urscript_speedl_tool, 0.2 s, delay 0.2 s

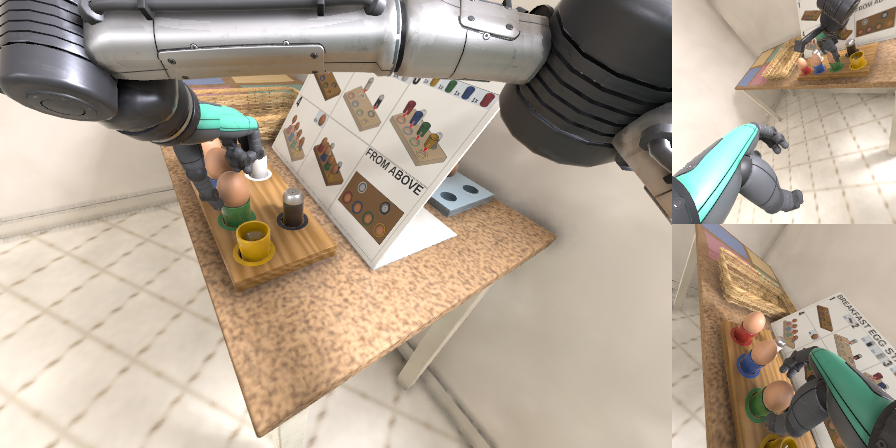R -125 216 326, 14 98 16, 20 -19 96, 61, tips 15 9 124, 24 85 125, 6 85 125, -10 40 66, -22 39 59. L -421 119 21, 1 100 1, -5 1 -100, 62, tips 15 -8 124, 24 -85 126, 6 -85 125, -10 -41 66, -22 -39 59. Base. Head -18 20. Camera 1107, 7 65 76, 99 -11 0

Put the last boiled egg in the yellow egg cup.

speedl(in_tool([-0.058, 0.047, -0.171, 0.08, 0.05, -0.13]), a=5) # right
rq_move(90) # right
set_thumb([0.000, 0.000, 0.000]) # right
set_index([0.000, 0.000, 0.000]) # right
set_middle([0.000, 0.000, 0.000]) # right
set_ring([0.000, 0.000, 0.000]) # right
set_little([0.000, 0.000, 0.000]) # right
speedl(in_tool([0.000, 0.000, 0.000, 0.00, 0.00, 0.00]), a=5) # left
rq_move(89) # left
set_thumb([0.000, 0.000, 0.000]) # left
set_index([0.000, 0.000, 0.000]) # left
set_middle([0.000, 0.000, 0.000]) # left
set_ring([0.000, 0.000, 0.000]) # left
set_little([0.000, 0.000, 0.000]) # left
set_base([0.000, 0.000, 0.00])
set_head([0.00, 0.00])
